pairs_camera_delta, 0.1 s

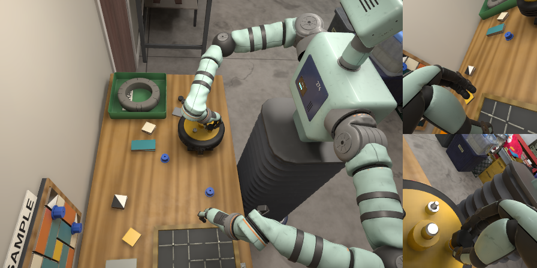R 39 -31 1105, -9 55 83, 91 -29 29, 22, tips 13 22 104, 20 58 105, 5 56 105. L 38 268 786, -8 56 82, 86 46 -23, 47, tips 13 -9 105, 20 -69 106, 6 -69 105. Base. Camera 1898, 9 -56 -83

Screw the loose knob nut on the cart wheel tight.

R: position x=+0 y=+0 z=+1 rotation rx=-1.9 ry=+12.1 rz=+17.8 grip=-16 thumb thumb_x=+1 thumb_y=+13 thumb_z=-4 index index_x=-1 index_y=-7 index_z=-2 middle middle_x=+0 middle_y=-7 middle_z=-2 | L: position x=+0 y=+0 z=+0 rotation rx=-0.1 ry=+0.0 rz=+0.0 grip=+1 thumb thumb_x=+0 thumb_y=+0 thumb_z=+0 index index_x=+0 index_y=+0 index_z=+0 middle middle_x=+0 middle_y=+1 middle_z=+0 | base forward=+0 left=+0 turn_left=+0.0
